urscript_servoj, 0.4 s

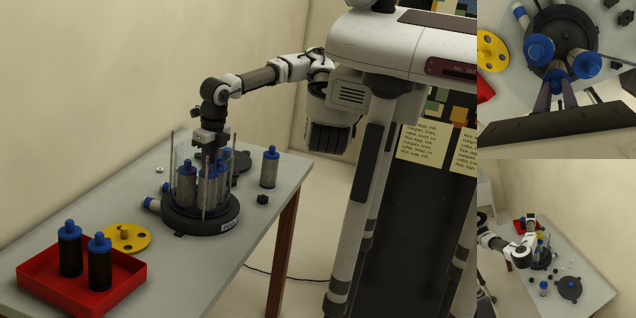R joints 74 100 -89 138 -83 83 79, 562 -26 188, 1 -1 -100, -25 -97 0, 21. Torso joints 667. Base. Camera -6 1224 880, 32 -84 -43, -91 -40 9
servoj([1.2904, 1.7532, -1.5593, 2.4164, -1.4528, 1.4445, 1.3724])
rq_move(207)
set_torso([0.667])
set_base([0.000, 0.000, 0.0000])

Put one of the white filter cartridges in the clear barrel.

servoj([1.2849, 1.7445, -1.5872, 2.4156, -1.4774, 1.4361, 1.3760])
rq_move(255)
